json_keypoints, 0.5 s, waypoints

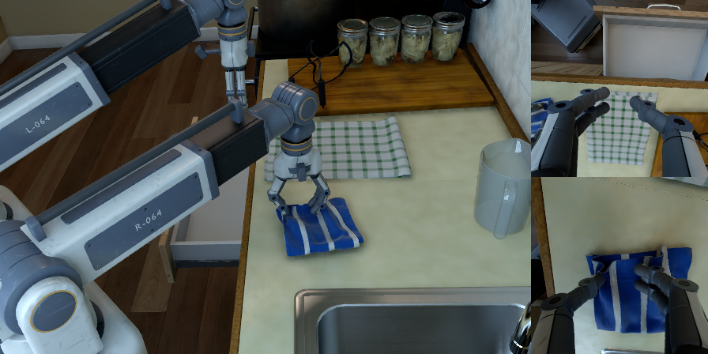R 571 -160 941, 0 -1 -100, 84 -55 1, 39, tips 0 -29 146, 12 28 146, -12 28 146. L 643 94 1068, 0 0 -100, 71 71 -1, 26, tips 0 23 145, 12 -21 147, -12 -21 146. Camera -27 -782 1693, 50 61 -61, 73 -67 -7
{"right": {"points": [570.7, -159.2, 1060.7, 546.4, -143.7, 940.5, 596.0, -176.4, 940.9], "thumb": [0.0, -28.8, 145.8], "index": [11.5, 27.7, 146.3], "middle": [-11.5, 27.8, 146.2]}, "left": {"points": [643.4, 94.9, 1188.3, 659.3, 110.8, 1068.1, 626.4, 78.0, 1068.5], "thumb": [0.0, 22.6, 145.5], "index": [11.5, -21.1, 146.6], "middle": [-11.5, -20.8, 146.5]}}

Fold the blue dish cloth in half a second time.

{"right": {"points": [570.7, -158.8, 1057.2, 546.6, -142.9, 937.0, 595.8, -176.2, 937.5], "thumb": [0.0, -28.7, 145.4], "index": [11.5, 28.0, 146.3], "middle": [-11.5, 28.2, 146.3]}, "left": {"points": [643.6, 95.1, 1188.2, 659.1, 110.6, 1068.0, 626.9, 78.4, 1068.3], "thumb": [0.0, 22.4, 145.4], "index": [11.5, -21.1, 146.4], "middle": [-11.5, -21.2, 146.2]}}
